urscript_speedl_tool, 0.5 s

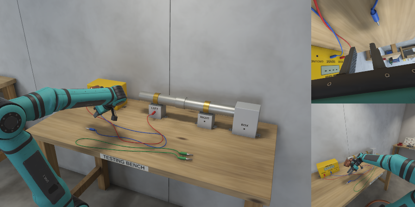R -324 671 1314, -56 69 46, -63 1 -78, 30. Camera 761, -1 42 91, 100 1 0

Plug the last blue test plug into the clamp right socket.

speedl(in_tool([0.043, 0.042, -0.021, -0.27, 0.00, -0.25]), a=5)
rq_move(187)
